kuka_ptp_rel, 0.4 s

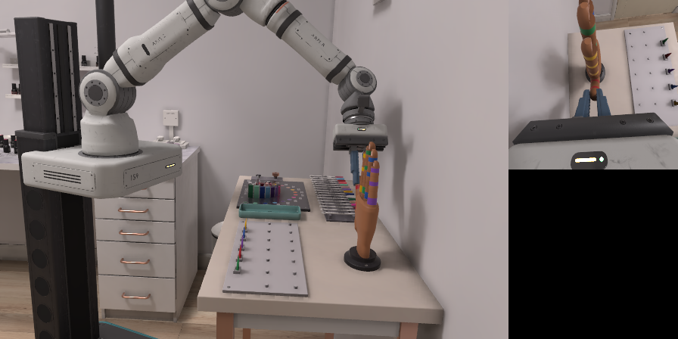R joints -12 48 82 -39 51 105, 722 28 143, 20 -46 -87, -93 -38 -2, 12. Torso joints 534. Base. Camera 872 -884 361, -39 89 -22, 91 41 3

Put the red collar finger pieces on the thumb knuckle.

PTP_REL {A1 0.45, A2 0.87, A3 -0.40, A4 -0.23, A5 -0.55, A6 -0.04}
GRIP(0.0)
